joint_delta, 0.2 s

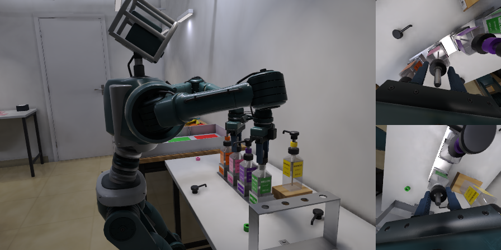R joints 107 40 -111 108 -80 77 -62, 433 -158 186, 0 0 -100, 81 59 0, 37. L joints 96 24 -100 101 -87 82 33, 430 52 168, 1 0 -100, -70 -72 -1, 48. Torso joints 397. Base. Camera -68 -1010 524, 25 94 -21, 96 -26 -4

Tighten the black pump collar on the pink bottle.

R491499496500490492503464 L503499496499503498793500 B500500500
